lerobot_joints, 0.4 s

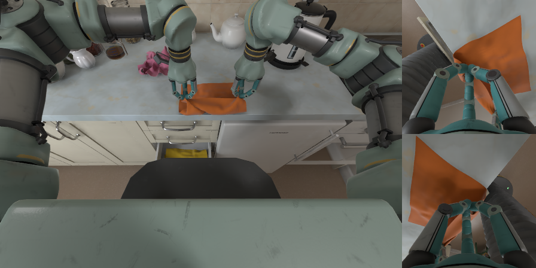R joints 85 33 -77 102 132 -125 -70, 495 -150 984, 0 0 -100, -100 -3 0, 0, tips 0 -2 146, 0 7 144, -9 -2 145. L joints 99 21 -97 98 -115 103 46, 490 57 983, 0 0 -100, 100 3 0, 0, tips 0 5 147, 7 -5 146, -7 -3 146. Torso joints 368. Base. Head 0 60. Camera 94 -1 1386, 50 0 -87, 0 -100 0
{"right_j1.pos": 85.2, "right_j2.pos": 33.5, "right_j3.pos": -77.2, "right_j4.pos": 102.4, "right_j5.pos": 132.0, "right_j6.pos": -125.1, "right_j7.pos": -69.8, "right_grip.pos": 0, "right_thumb_x.pos": 0.0, "right_thumb_y.pos": -2.3, "right_thumb_z.pos": 145.6, "right_index_x.pos": -0.3, "right_index_y.pos": 7.4, "right_index_z.pos": 143.5, "right_middle_x.pos": -9.4, "right_middle_y.pos": -1.8, "right_middle_z.pos": 145.5, "left_j1.pos": 98.8, "left_j2.pos": 20.8, "left_j3.pos": -97.2, "left_j4.pos": 97.9, "left_j5.pos": -114.8, "left_j6.pos": 102.6, "left_j7.pos": 46.1, "left_grip.pos": 0, "left_thumb_x.pos": 0.0, "left_thumb_y.pos": 4.7, "left_thumb_z.pos": 146.9, "left_index_x.pos": 7.3, "left_index_y.pos": -5.1, "left_index_z.pos": 145.8, "left_middle_x.pos": -6.5, "left_middle_y.pos": -2.7, "left_middle_z.pos": 145.8, "t1.pos": 368.3, "forward.pos": 0.0, "left.pos": 0.0, "turn_left.pos": 0.0, "pan.pos": -0.1, "tilt.pos": 59.9}

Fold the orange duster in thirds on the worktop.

{"right_j1.pos": 81.8, "right_j2.pos": 31.2, "right_j3.pos": -75.4, "right_j4.pos": 95.9, "right_j5.pos": 127.9, "right_j6.pos": -125.4, "right_j7.pos": -75.8, "right_grip.pos": 35, "right_thumb_x.pos": 0.0, "right_thumb_y.pos": 28.2, "right_thumb_z.pos": 120.1, "right_index_x.pos": -29.8, "right_index_y.pos": -17.5, "right_index_z.pos": 108.3, "right_middle_x.pos": 31.2, "right_middle_y.pos": -17.8, "right_middle_z.pos": 106.6, "left_j1.pos": 96.6, "left_j2.pos": 19.7, "left_j3.pos": -98.4, "left_j4.pos": 92.7, "left_j5.pos": -115.5, "left_j6.pos": 100.8, "left_j7.pos": 43.9, "left_grip.pos": 35, "left_thumb_x.pos": 0.0, "left_thumb_y.pos": -29.2, "left_thumb_z.pos": 119.4, "left_index_x.pos": -30.2, "left_index_y.pos": 18.0, "left_index_z.pos": 106.6, "left_middle_x.pos": 31.1, "left_middle_y.pos": 17.7, "left_middle_z.pos": 106.5, "t1.pos": 368.3, "forward.pos": -0.1, "left.pos": 0.0, "turn_left.pos": 0.0, "pan.pos": -0.1, "tilt.pos": 59.9}
